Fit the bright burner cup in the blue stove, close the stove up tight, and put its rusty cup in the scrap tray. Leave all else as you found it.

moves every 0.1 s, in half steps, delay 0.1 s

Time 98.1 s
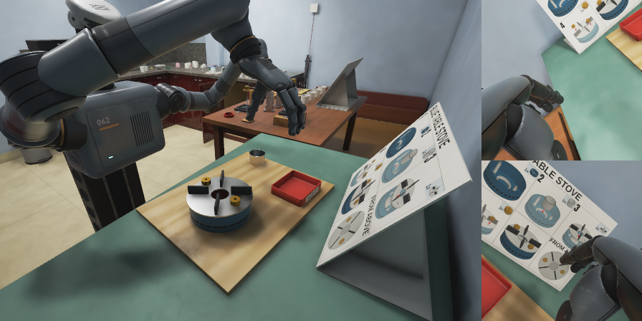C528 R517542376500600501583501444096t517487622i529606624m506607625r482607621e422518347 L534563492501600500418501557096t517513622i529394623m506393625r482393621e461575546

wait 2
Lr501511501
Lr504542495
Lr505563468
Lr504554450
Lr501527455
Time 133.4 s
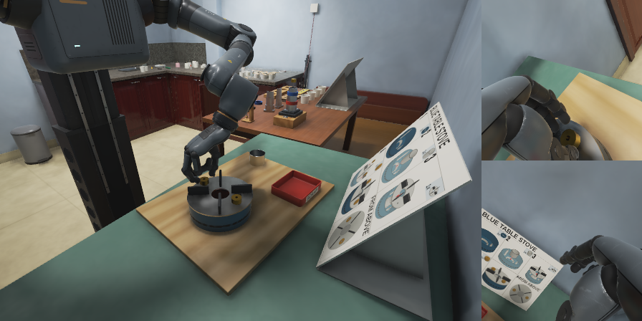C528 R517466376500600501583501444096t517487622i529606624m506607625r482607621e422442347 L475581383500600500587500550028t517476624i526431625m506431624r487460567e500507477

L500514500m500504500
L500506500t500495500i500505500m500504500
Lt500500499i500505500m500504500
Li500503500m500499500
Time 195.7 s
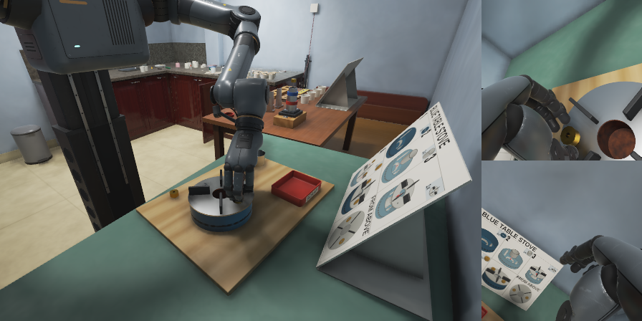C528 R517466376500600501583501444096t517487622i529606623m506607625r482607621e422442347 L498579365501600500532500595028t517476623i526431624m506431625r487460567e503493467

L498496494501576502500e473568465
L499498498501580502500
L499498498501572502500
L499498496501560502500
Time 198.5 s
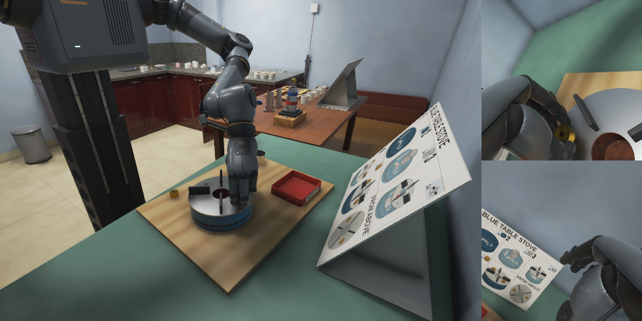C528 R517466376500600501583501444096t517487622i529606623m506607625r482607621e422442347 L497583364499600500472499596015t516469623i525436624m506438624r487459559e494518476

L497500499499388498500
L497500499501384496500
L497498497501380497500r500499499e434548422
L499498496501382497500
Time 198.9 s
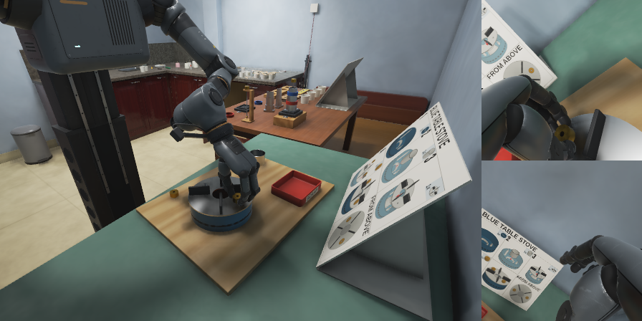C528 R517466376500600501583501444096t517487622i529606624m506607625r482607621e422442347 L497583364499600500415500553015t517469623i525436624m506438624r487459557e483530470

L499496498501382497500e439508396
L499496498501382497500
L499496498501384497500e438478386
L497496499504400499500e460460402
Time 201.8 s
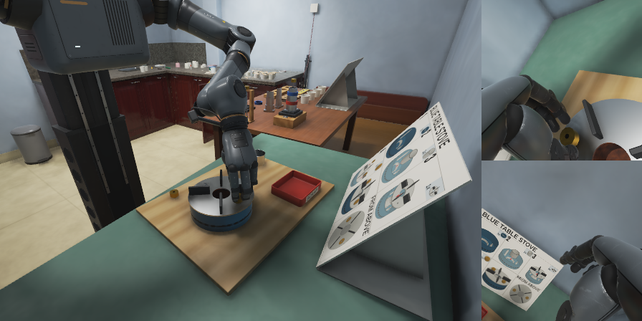C528 R517466376500600501583501444096t517487622i529606623m506607625r482607621e422442347 L497579365501600501490499599027t517475623i526431625m506431624r487460567e501502473

L508496497499562503500
L508496497501558502500
L504496494501562502500
L500496494501570502500e479552471
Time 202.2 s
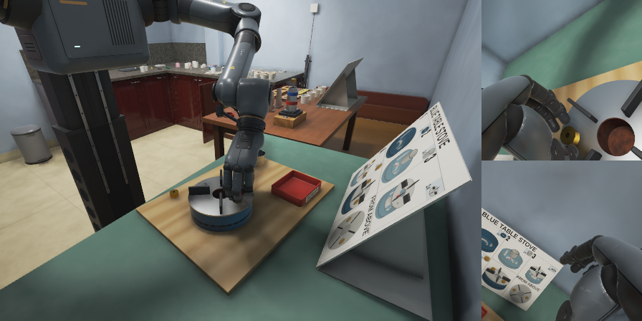C528 R517466376500600501583501444096t517487622i529606624m506607625r482607621e422442347 L498579365501600501537499593027t517475623i526431625m506431624r487460567e503493465

L497496497499578503500e470572464
L500498500501576502500
L499498498501568502500
L499498498501550502500
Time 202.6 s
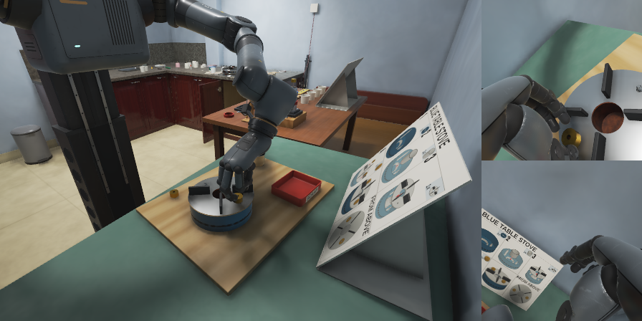C528 R517466376500600501583501444096t517487622i529606623m506607625r482607621e422442347 L498579364501600499580500560027t517475623i526431625m506431624r487460567e497503455

L499498498501526502500
hold
hold
hold
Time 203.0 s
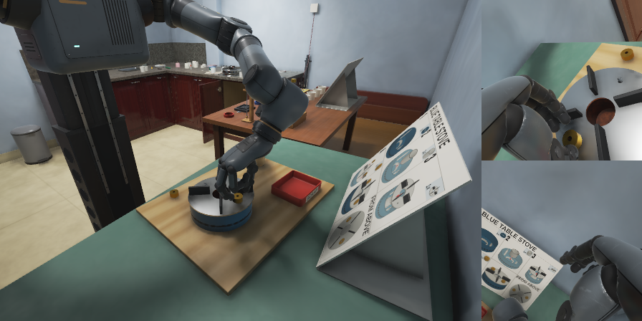C528 R517466375500600501583501444096t517487622i529606624m506607625r482607621e422442347 L497579364499600499589501545027t517475623i526431625m506431624r487460567e495503451

hold
L500514500
L500524500t500499500i500502500m500502500
L498522501t500497500i500505500m500504500
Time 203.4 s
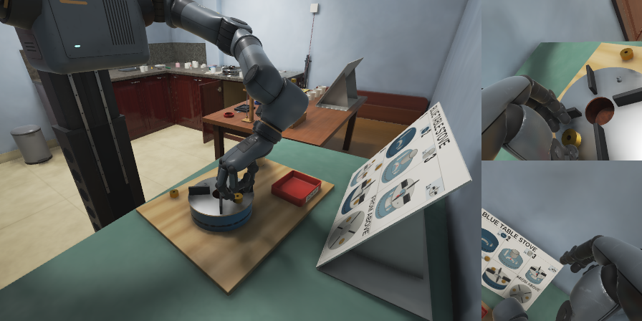C528 R517466376500600501583501444096t517487622i529606623m506607625r482607621e422442347 L498580364499600500589501546027t517475623i526431625m506431624r487460567e495504451

L500514500m500504500
Lt500497500i500505500m500504500
Lt500497500i500505500m500504500
Li500501500m500499500
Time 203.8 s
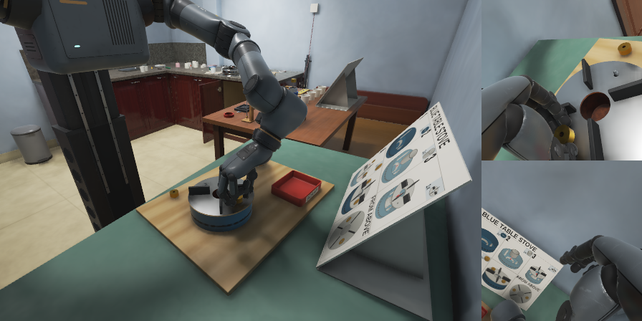C528 R517466376500600501583501444096t517487622i529606624m506607625r482607621e422442347 L497583364499600500589501546019t517472623i525436625m506435624r487460567e493505450

L502500499501496497500t500501500i500501500m500501500
L503500501501476497500t500494499i500504499m500503499r500500499
L501500502500452500500t501487496i499508497m500508497r500500497
L501502502500434500500e527492569
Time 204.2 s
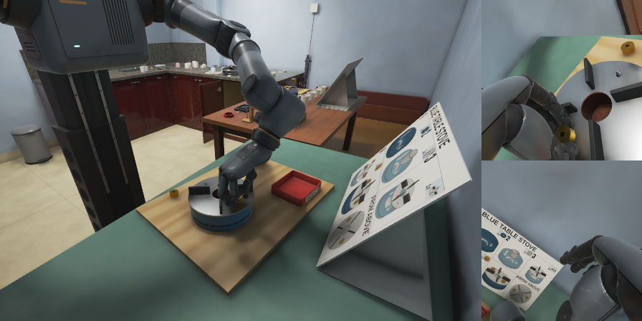C528 R517466375500600501583501444096t517487622i529606624m506607625r482607621e422442347 L497583364500600500585499552019t517472623i525436625m506436625r487460567e495505452

L503502501499424498500t502487496i499509497m500507497r500500497
L503500501499420498500t502485496m500508497r500500497
L501500502498422501500i499510497r500500497e512500557
L501500502498426501500r500500497e497528552
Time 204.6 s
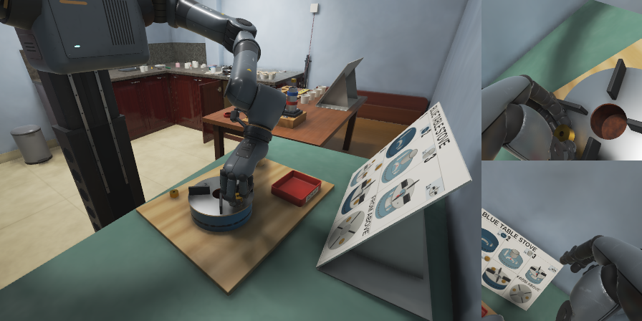C528 R517466376500600501583501444096t517487622i529606623m506607625r482607621e422442347 L497583364501600501548499588015t517469623i525437624m506437624r487460563e500503465

L498502501497426499500t502485495r500500497
L498500501497418499500
L498500501499408498500r500499497
L497500499499398498500
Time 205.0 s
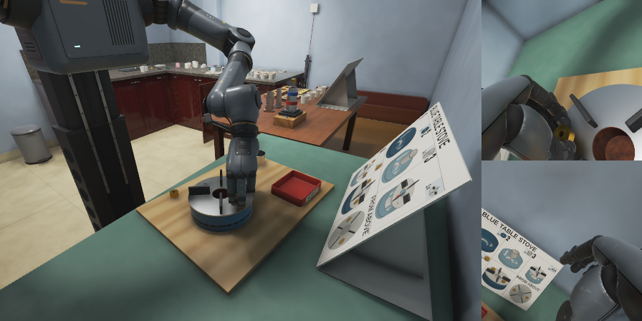C528 R517466376500600501583501444096t517487622i529606623m506607625r482607621e422442347 L497583364500600500494499600015t516469623i525437624m506437624r487460559e497512475

L497500499499390498500
L497498499499384498500e437566450
L499498498499380498500r500499499
L499498498501382497500
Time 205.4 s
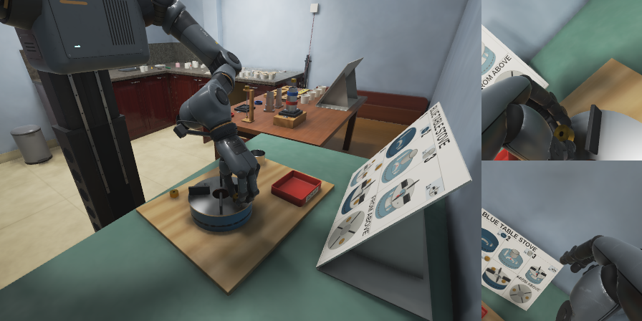C528 R517466376500600501583501444096t517487622i529606623m506607625r482607621e422442347 L497583364499600500418499557015t516469623i525437624m506437624r487459557e481531467

L497496499501382497500e438514399
L499496498501382497500
L499496498501382497500e436482387
L498496501504396499500e455464399
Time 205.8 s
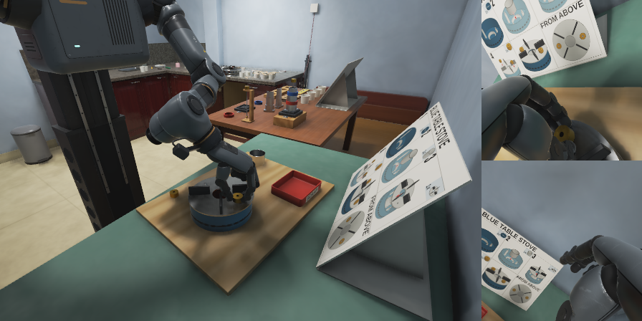C528 R517466376500600501583501444096t517487622i529606623m506607625r482607621e422442347 L498584364499600499403499474015t516469623i525438624m506437624r486458556e468532445

L496496501504418499500e480452422
L498494501502446499500t502492498i500505499m500504499e497460450
Lt499500500i500501500m500501500
L498494501500494500500t500501500i500499500m500499500e506490494
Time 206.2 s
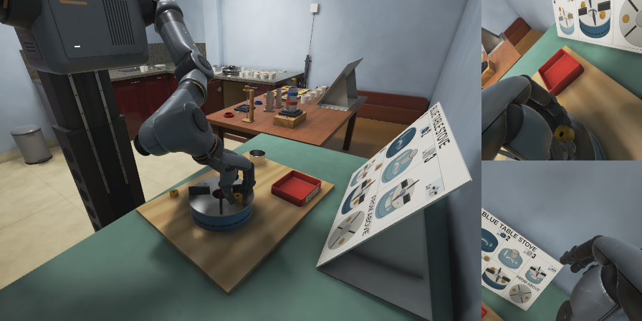C528 R517466375500600501583501444096t517487622i529606623m506607625r482607621e422442347 L498584364500600500428500431015t516469623i525437624m506437624r486458556e466525435

Lt500502500i500499500m500499500e506492498
L498496501t500502499i500498499m500498499
Lt500502500i500498500m500497500
Lt500502500i500498499m500497499
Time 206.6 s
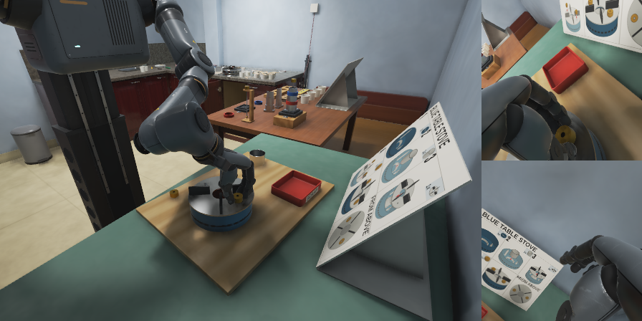C528 R517466376500600501583501444096t517487622i529606623m506607625r482607621e422442347 L497583364500600500430500429020t516472623i525435625m506435625r486458556e467524434

Lt500501500i500498500m500498500
L498496501500514500500i500499500
L498486501500536500500i500499500r500500501e533506533
L501482502500564500500t500501500i500499500m500499500r500501504e557506558
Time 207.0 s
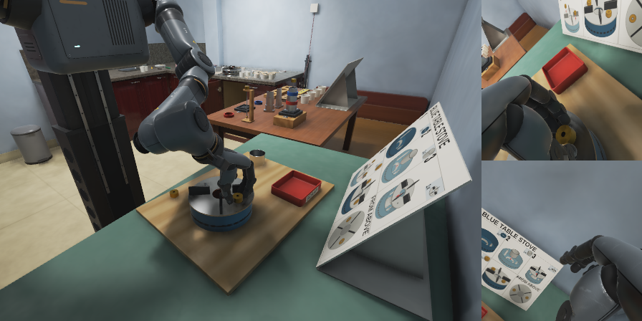C528 R517466375500600501583501444096t517487622i529606624m506607625r482607621e422442347 L497582363500600500425500434024t516473622i525432624m506432624r486458556e470525437

L501482502500592500500t501501501i500499500r500502506e571502581
L499488504501610502500t501502501r500502506e576494594
L499494504501616502500r500501506e568488599
L499500503501618502500i500499500
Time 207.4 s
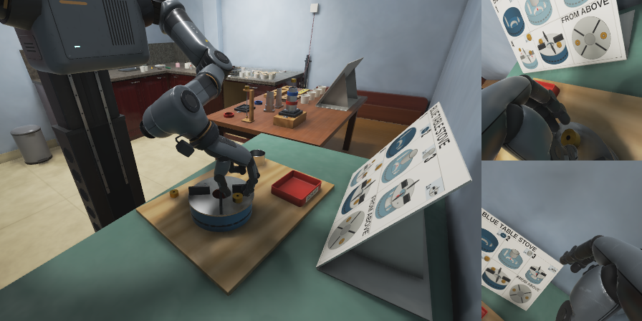C528 R517466376500600501583501444096t517487622i529606624m506607625r482607621e422442347 L497579364500600500401500487026t517474623i525432624m506431624r487460562e481524451

L500502500499618503500r500500503
L501502502499616503500e554450580
L503500501499616503500r500500501
L503498501499612503500
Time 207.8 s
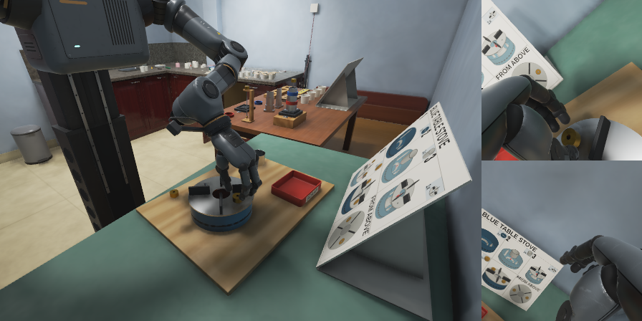C528 R517466376500600501583501444096t517487622i529606624m506607625r482607621e422442347 L497579364500600501434499575027t517475623i526431624m506431624r487460566e496514472

L502498499499602503500e539422514
L504498499499594503500
L508496497499578503500
L508496497499562503500
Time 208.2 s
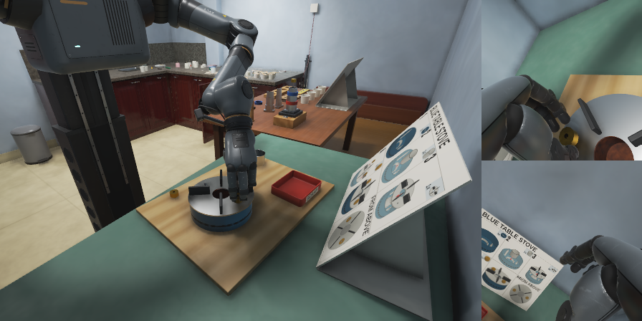C528 R517466376500600501583501444096t517487622i529606623m506607625r482607621e422442347 L496579365501600501494499600027t517475623i526431624m506431624r487460566e502501473

L506496498499556503500
L505496496501556502500
L501496496501566502500e485540476
L498496494501576502500e473578472
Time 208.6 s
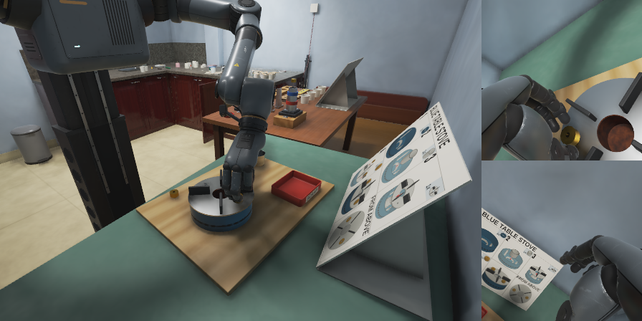C528 R517466376500600501583501444096t517487622i529606623m506607625r482607621e422442347 L498579365501600500544499590028t517475623i526431624m506431624r487460566e502494464

L499498498501578502500
L499498498501572504500
L499498496501560502500
L497498497501534502500
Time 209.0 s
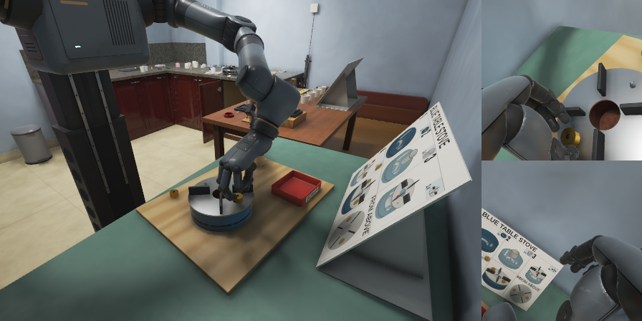C528 R517466376500600501583501444096t517487622i529606623m506607625r482607621e422442347 L498579364500600500584500554028t517475623i526431624m506431624r487460566e496503453

hold
hold
hold
hold
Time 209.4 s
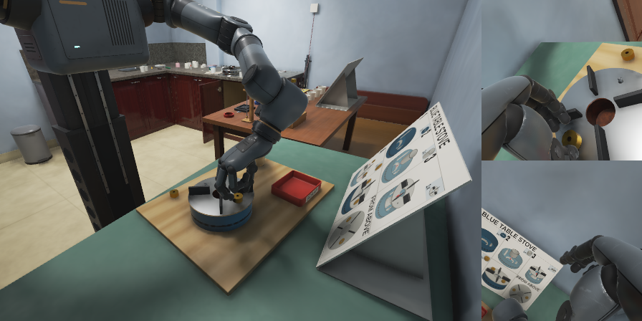C528 R517466376500600501583501444096t517487622i529606624m506607625r482607621e422442347 L497579364499600500589501546028t517475623i526431624m506431624r487460566e496503451

hold
L502512499
L502522499t500497500i500502500m500502500
L501522502t500495500i500504500m500504500
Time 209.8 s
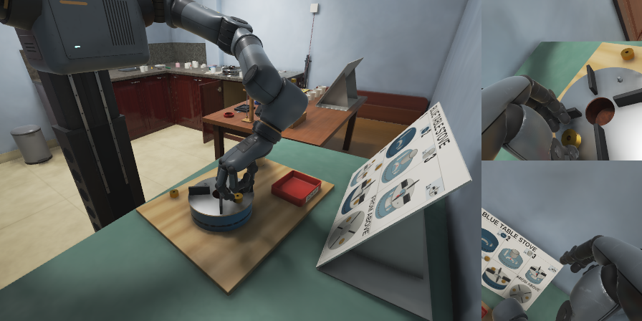C528 R517466376500600501583501444096t517487622i529606623m506607625r482607621e422442347 L498580364500600500589500546028t517475623i526431624m506431624r487460566e495503451

L500514500499502498500m500504500
L500506500t500496500i500504500m500504500
L500502500500500500500t500496500i500504500m500504500
Lt500501500i500499500m500499500
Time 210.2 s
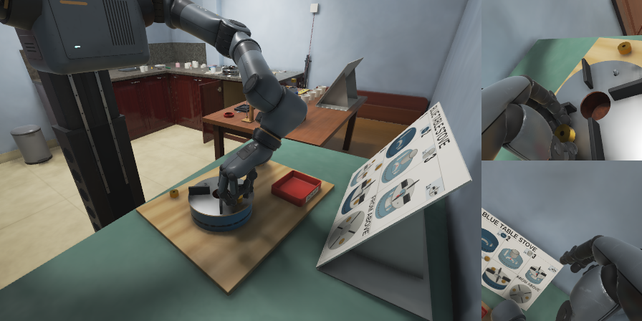C528 R517466376500600501583501444096t517487622i529606624m506607625r482607621e422442347 L498583364500600500589500546020t517471624i525434625m506435624r487460566e494505450

L500500500500496500500t501493498i500503499m500503499r500500499
L500500500500476500500t501486495i500506498m500506497r500500497
L500502500500452500500t502481494i499509498m500509497
L500500500499434498500m500508497r500500497e527490565
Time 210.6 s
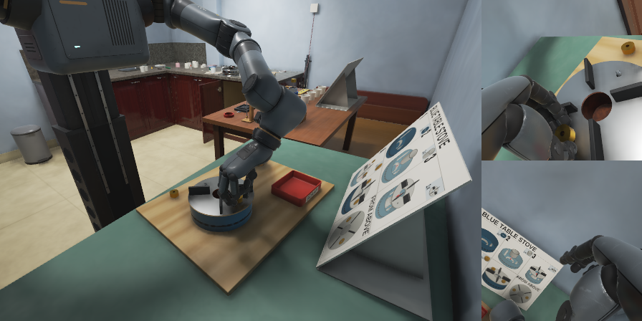C528 R517466375500600501583501444096t517487622i529606623m506607625r482607621e422442347 L498583364500600500585500552017t517470623i525435624m506436624r487460565e495505452

L501500502499426498500i499509498m500508497r500500497
L501502502499422498500i499509497
L500502500500424500500m500509497r500500497e512494551
L500502500498428501500r500500497e500520547
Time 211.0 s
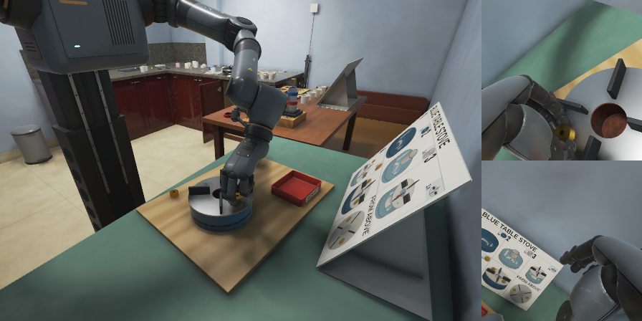C528 R517466376500600501583501444096t517487622i529606623m506607625r482607621e422442347 L498583364501600501541499591016t517468623i525435624m506436624r487460561e501502468

L498502501497430499500
L497502499499422498500m500508497r500499498
L497500499499410498500
L497500497499398498500
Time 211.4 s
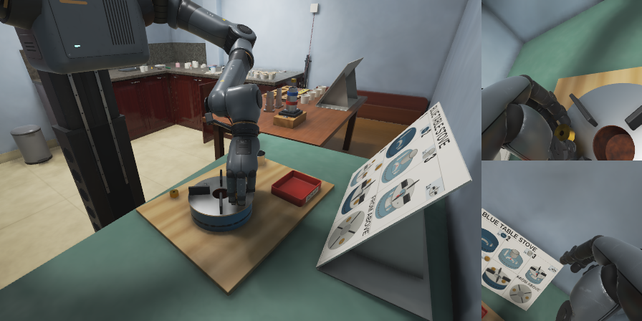C528 R517466376500600501583501444096t517487622i529606623m506607625r482607621e422442347 L497583364500600501496499600016t516469623i525436624m506436624r487460559e498509474

L499500496499390498500r500499499
L499500496499384498500
L501498496501380497500e436556429
L501498497501380497500
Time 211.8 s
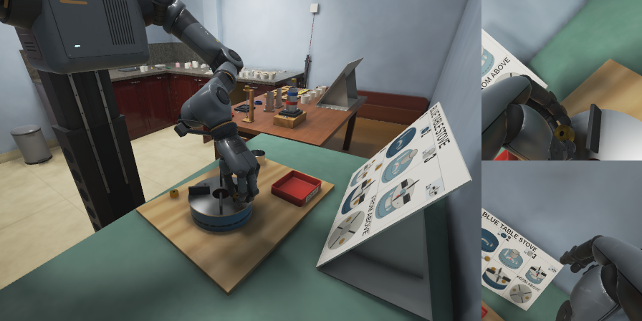C528 R517466376500600501583501444096t517487622i529606623m506607625r482607621e422442347 L497583364499600499419499559016t516469623i525436624m506436624r487458557e483530467

L501498497501380497500e438518399
L501496497503382497500
L501496497503380497500e431486385
L500496500502388499500e447466394
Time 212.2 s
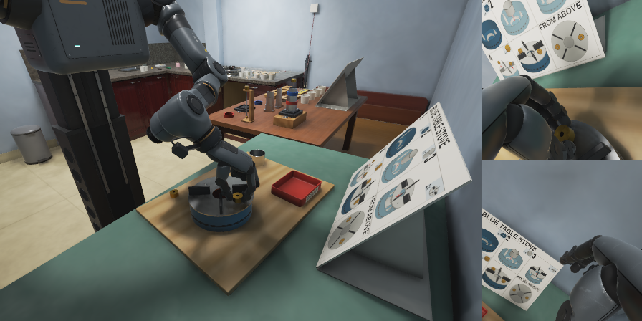C528 R517466376500600501583501444096t517487622i529606624m506607625r482607621e422442347 L497583364499600499401499487016t516469623i525437624m506436624r487458557e473532452

L498498501502412499500e475452418
L498496501504442499500e492454443
L501492502502472499500
L501488502e509486490
